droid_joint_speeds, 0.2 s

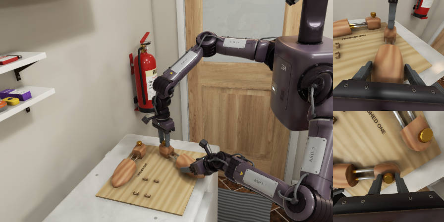R joints 99 25 -127 75 -60 16 -77, 566 -192 74, 0 0 -100, 63 -77 0, 33. L joints 23 37 -72 106 2 -25 -141, 451 -61 34, 57 -65 -50, -75 -66 0, 84. Torso joints 803. Base. Camera 483 934 752, 5 -91 -42, -100 -3 -7

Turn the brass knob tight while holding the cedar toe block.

[0.06, 0.01, -0.05, 0.09, 0.05, -0.02, -1.89, 0.70, 0.00, 0.01, 0.01, 0.02, -0.01, -0.02, 0.01, 0.33, -0.008, 0.000, 0.000, 0.00]
